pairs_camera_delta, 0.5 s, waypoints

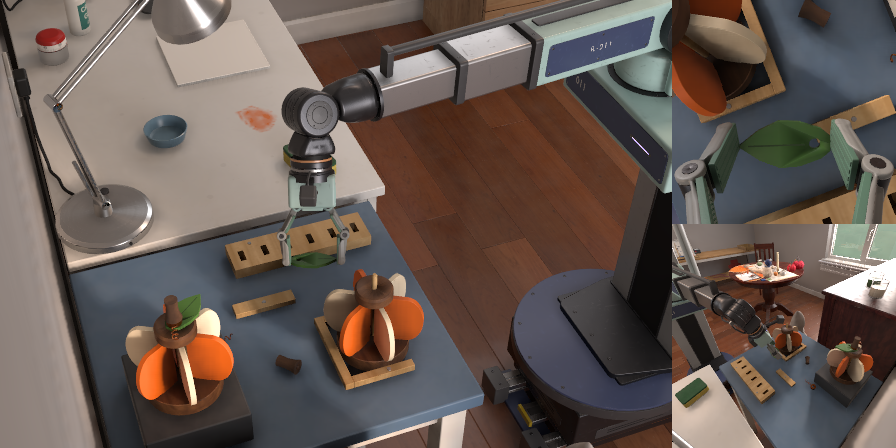R -34 52 1608, 2 97 25, -100 2 0, 71. Base. Camera 1217, -1 -74 -67

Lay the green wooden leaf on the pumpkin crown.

position x=+57 y=-24 z=-76 rotation rx=+6.5 ry=-28.9 rz=-22.6 grip=-10 | base forward=+0 left=+0 turn_left=+0.0
